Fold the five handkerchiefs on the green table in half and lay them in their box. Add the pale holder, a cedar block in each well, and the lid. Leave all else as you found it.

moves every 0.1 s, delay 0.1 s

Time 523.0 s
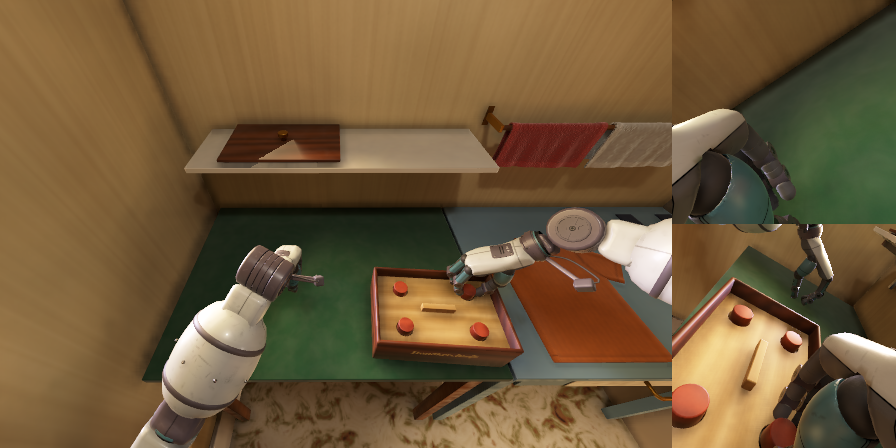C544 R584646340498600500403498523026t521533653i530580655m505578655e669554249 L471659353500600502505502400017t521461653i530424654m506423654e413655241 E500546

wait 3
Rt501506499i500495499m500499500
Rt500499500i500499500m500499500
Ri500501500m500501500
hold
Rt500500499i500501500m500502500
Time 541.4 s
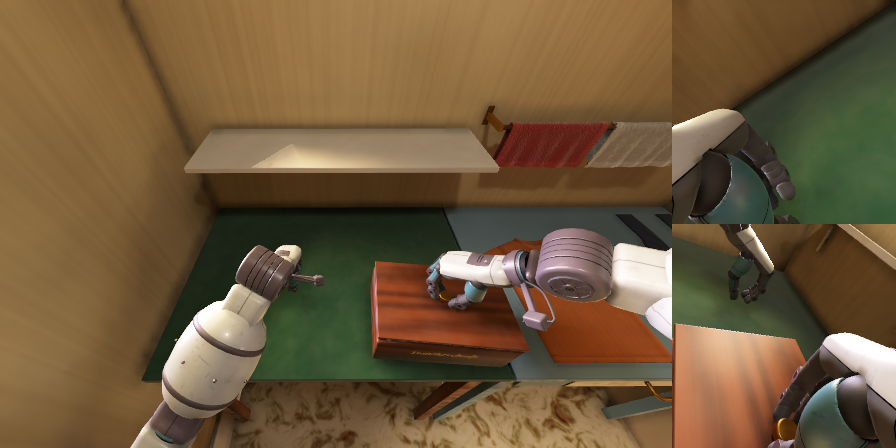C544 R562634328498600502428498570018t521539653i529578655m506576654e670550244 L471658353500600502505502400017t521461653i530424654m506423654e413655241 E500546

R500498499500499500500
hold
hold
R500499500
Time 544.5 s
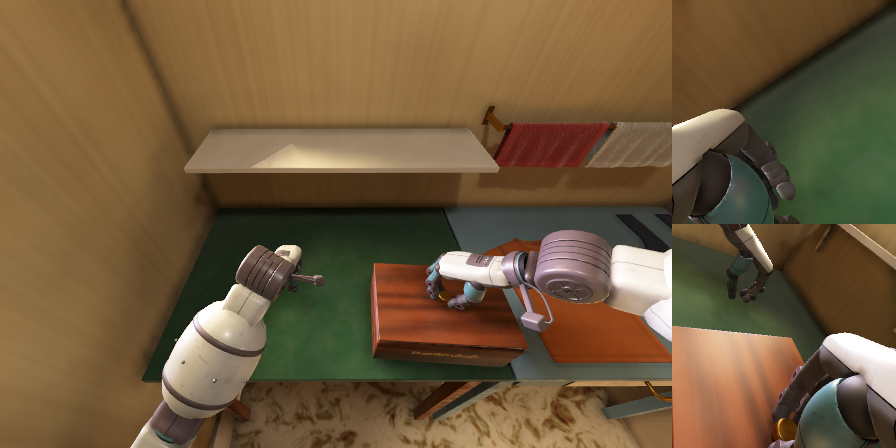C544 R562635329498600502429497571017t521539653i530577655m506576654e670550244 L471658353500600502505502400017t521461653i530424654m506423654e413655241 E500546

Rt504525492
hold
hold
hold
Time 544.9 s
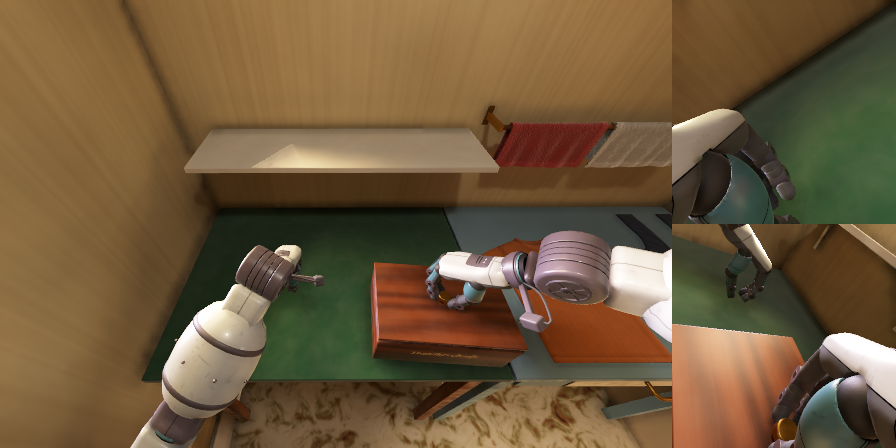C544 R562635329498600502430497571018t521538653i530577655m506576654e670550244 L471658353500600502505502400017t521461653i530424654m506423654e413655241 E500546

R500499500
R500500500
R500501500
R500502499
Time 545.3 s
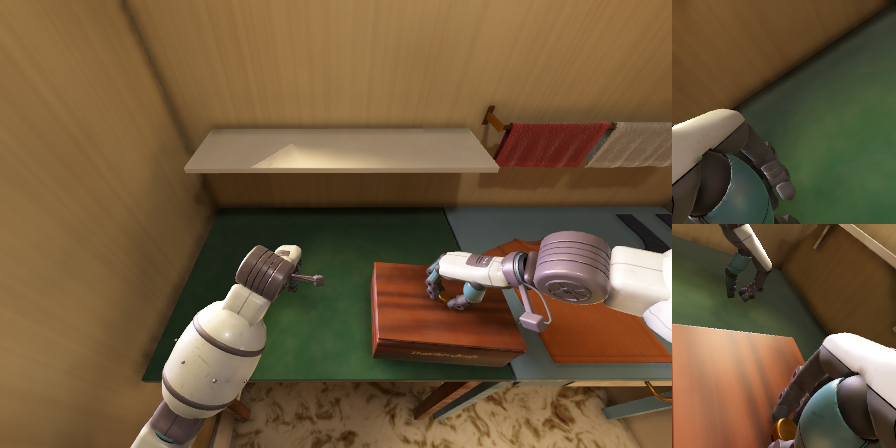C544 R562635329498600502430497571018t521538653i530577655m506576654e670550244 L471658353500600502505502400017t521461653i530424654m506423654e413655241 E500546

R500502499
R500502500
R500501500
R500501500
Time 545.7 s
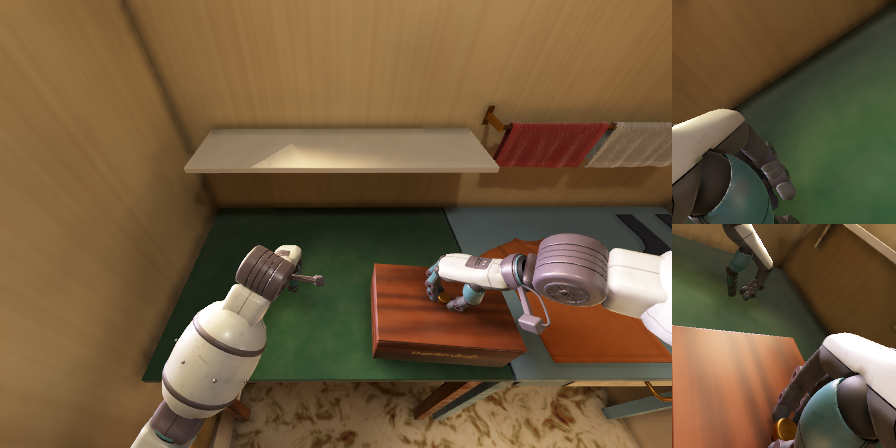C544 R562637329498600502430497571018t521538653i530577655m506576654e670551244 L471658353500600502505502400017t521461653i530424654m506423654e413655241 E500546

R500501500
hold
R500500499
hold
hold
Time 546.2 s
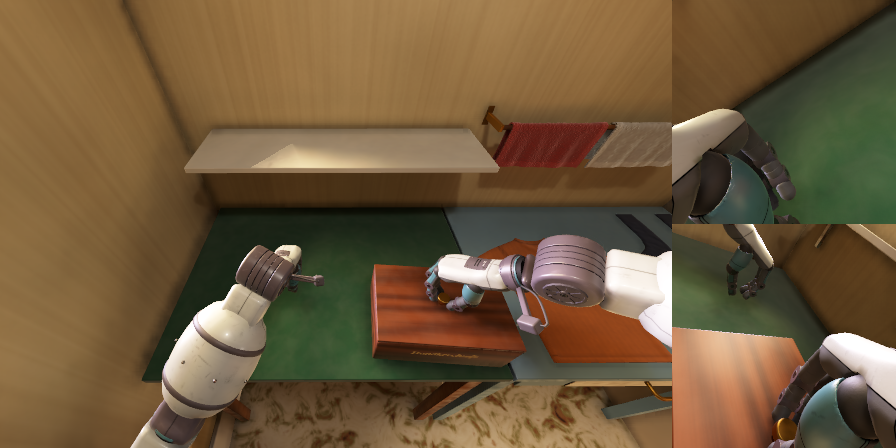C544 R562637329498600502430497571017t521538653i530577655m506576654e670551244 L471658353500600502505502400017t521461653i530424654m506423654e413655241 E500546

R500501500
hold
R500502500
hold
R500503500
hold
R500504500
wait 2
R501502500
R501501500t503519494i499486495m500496498
Rt501507499i500495499m500498500
Rt500499500i500501500m500501500
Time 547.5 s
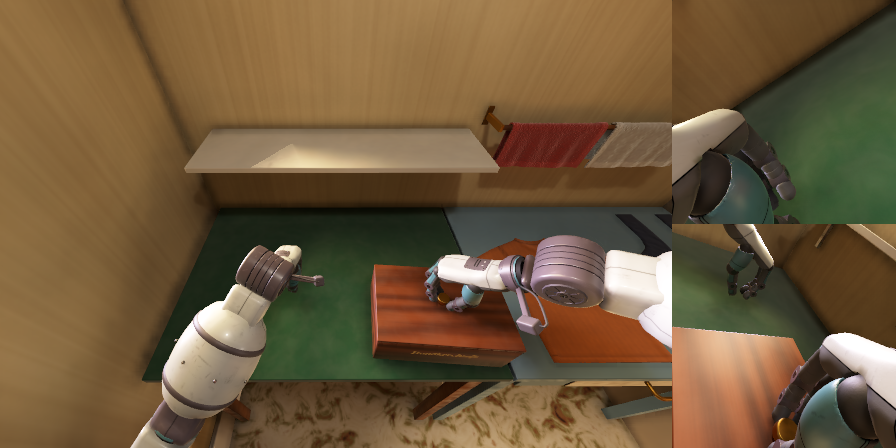C544 R562637329498600502430497571018t521538653i530578655m506576654e670551244 L471658353500600502505502400017t521461653i530424654m506423654e413655241 E500546

hold
Rt500499500m500501500
Ri500501500m500501500
Rt500497500i500503500m500503500
Rt500493500i500507500m500508500
Rt500488500i500509500m500511500
Rt500486500i500509500m500510500
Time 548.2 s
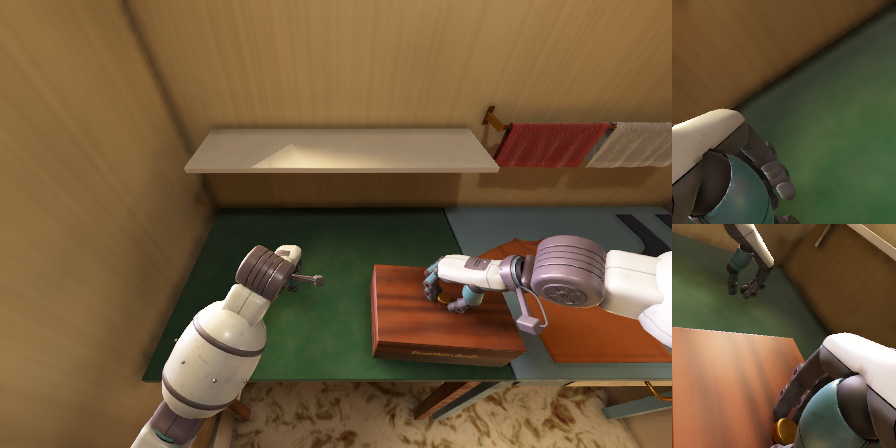C544 R562638329498600502430497571029t521533653i530584655m506582654e670551244 L471658353500600502505502400017t521461653i530424654m506423654e413655241 E500546

Rt500487500i499505500
hold
Rt501494500
Rt501497500
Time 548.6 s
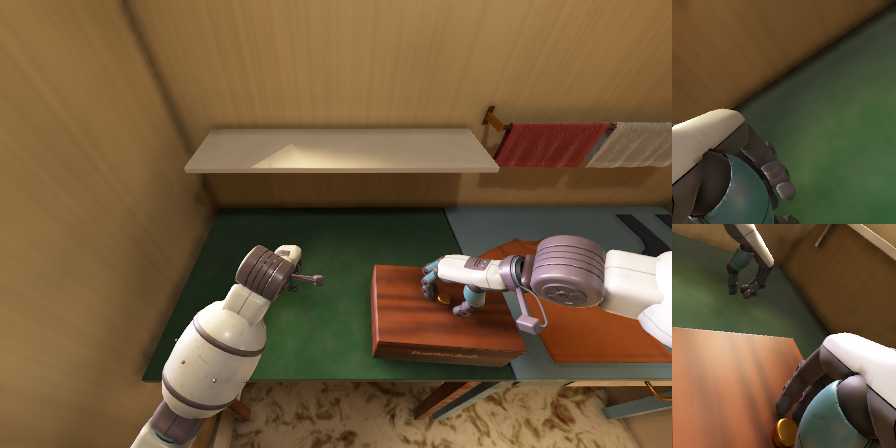C544 R562638329498600502430497571049t521521653i530590655m506590654e670551244 L471658353500600502505502400017t521461653i530424654m506423654e413655241 E500546

Rt501499500
hold
Rt500501500
Rt500502500
Rt500503500
Rt500504501
R500498500t500505501 Lt500504500i500496500m500496500
R500494500 L500499500t500507500i500493500m500493500
R500488500t500498500i500505500m500505500 L500497500t500510500i500490500m500490500
R500483500t500492500i500509500m500509500 L500495500t500511500i500489500m500489500
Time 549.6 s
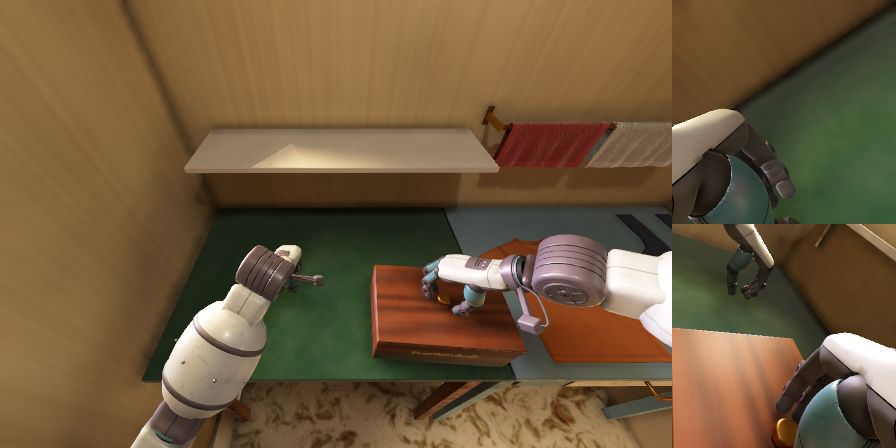C544 R563637328498600502430498571045t522525654i529590655m506590654e670551244 L471658353500600502505502400023t521464653i530420654m506420654e413655241 E500546

R500479500t500488499i500511499m500511500 L500495500t500512500i500489500m500489500
R500477500t500488500i500511500m500511500 L500495500t500512500i500489500m500489500
R500476500t500488500i500511500m500511500 L500494500t500512500i500489500m500489500
R501476501t500489500i500511500m500511500 L500494500t500511500i500489500m500489500
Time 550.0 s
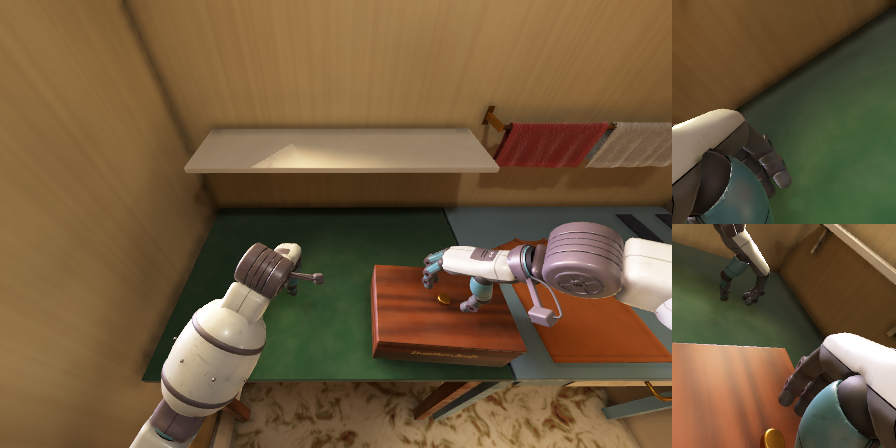C544 R563629328498600502430497571067t521514653i529602654m506602654e671549242 L471656353500600502505502400051t521478653i530406654m506406654e413655242 E500546

R502478500t500489500i500511500m500511500 L500494500t500511500i500489500m500489500
R503478499t500489500i500511500m500511500 L501494500t500511500i500489500m500489500
R505477498500499500500t500488500i500510500m500511500 L501494500t500512500i500489500m500489500
R508477498t500489499i500507500m500511500 L501495500t500512500i500489500m500489500
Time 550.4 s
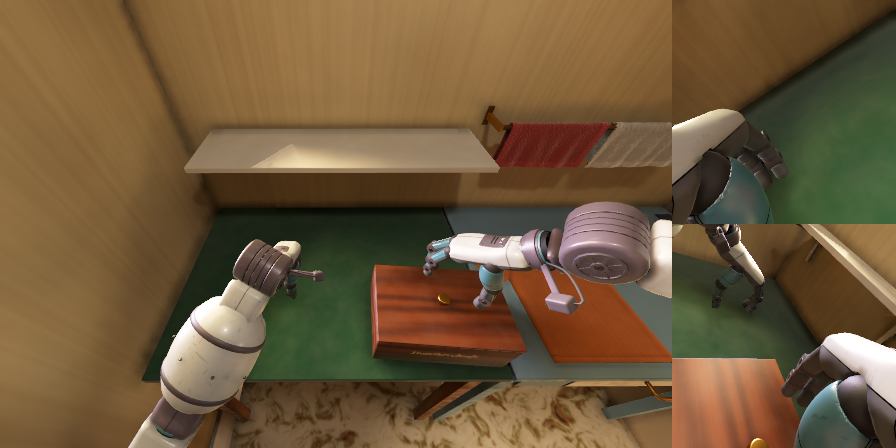C544 R563619328498600502430497571096t521500653i530617655m506616654e671547239 L471654353500600502505502400078t521491653i530392654m506392655e413655243 E500546

R510478497t500490498i500509499m500511500 L501495500t500512500i500490500m500489500
R511479497i500507499 L501494500t501510500i500491501m500489500
R512478496499500500500 L501494500t501510499i500492500m500489500
R513479496 L501494500t500507499i500495500m500492500
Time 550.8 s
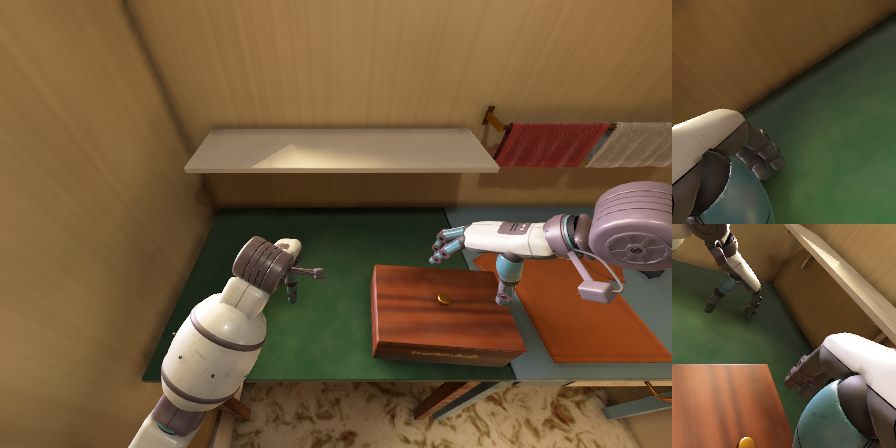C544 R567610327498600503429497571119t521487652i530629654m506629655e672544234 L472652353500600502505502400108t521507653i530378655m506378655e414654245 E500546

R514479496 L501495500t500504499i500495499m500495500
R514481496499499500500 L501495500
R513484496 L501496500
R510488497 L501496500
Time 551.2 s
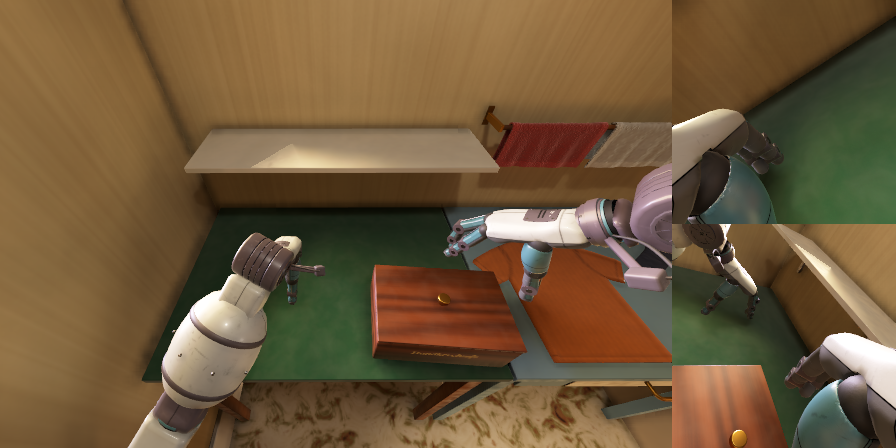C544 R572602325498600502429498570119t521486652i530629654m506630655e673541227 L472649353500600502505502400119t521513652i530371654m505370655e415654246 E500546

R507493498 L501498500
hold
R501499500
R500500500
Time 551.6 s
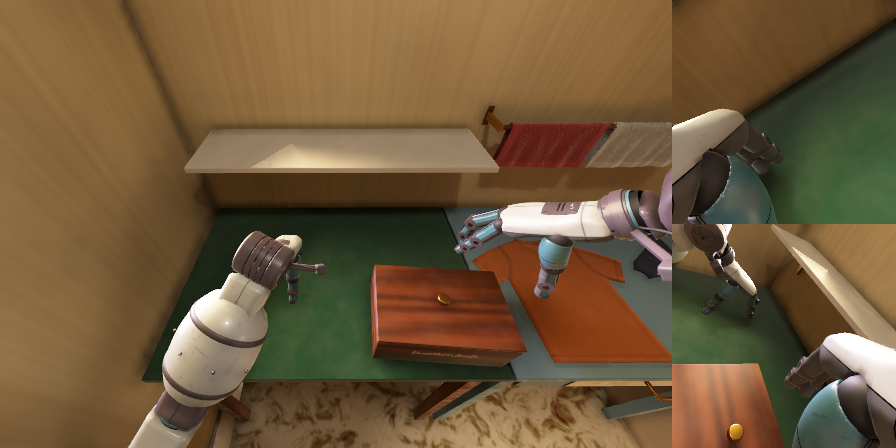C544 R575598324498600501429498570119t521486652i530629654m506630655e673540223 L472648353500600502505502400119t522514652i530371654m505370655e415654247 E500546

hold
hold
hold
hold
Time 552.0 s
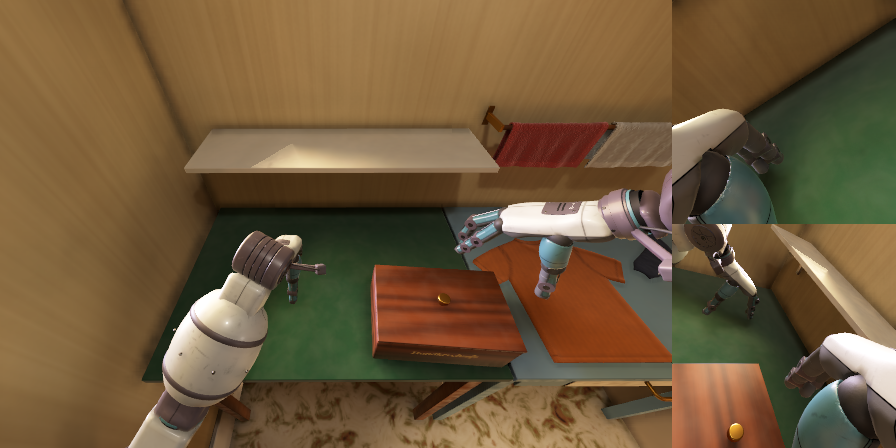C544 R575598324498600501429498570119t521486652i530629654m506630655e673540223 L472648353500600502505502400119t522514652i530371654m505370655e415654247 E500546

hold
hold
hold
hold
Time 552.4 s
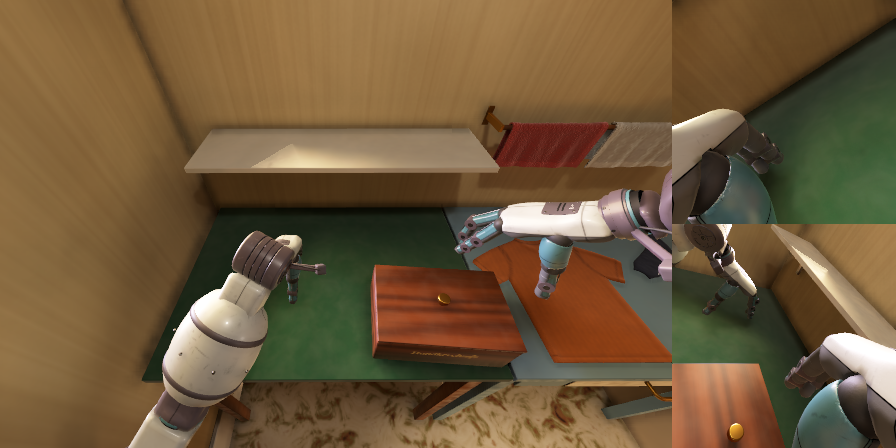C544 R575598324498600501429498570119t521486652i530629654m506630655e673540223 L472648353500600502505502400119t522514652i530371654m505370655e415654247 E500546

done
